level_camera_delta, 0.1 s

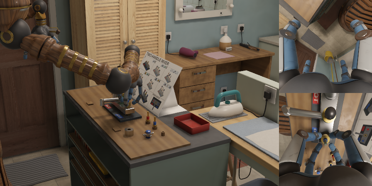R -66 771 1968, -9 98 19, 97 13 -19, 42, tips 0 -31 179, 31 0 179, 0 31 179, -31 0 179. L -577 601 2293, 0 100 0, 43 0 -90, 195, tips 0 110 179, 110 0 179, 0 -110 179, -110 0 179. Base. Camera 884, 0 35 94, 100 1 0

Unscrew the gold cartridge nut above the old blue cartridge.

R500505501495541507499t500501500i500500500m500499500r501500500 L500500500500500500500 B500500500
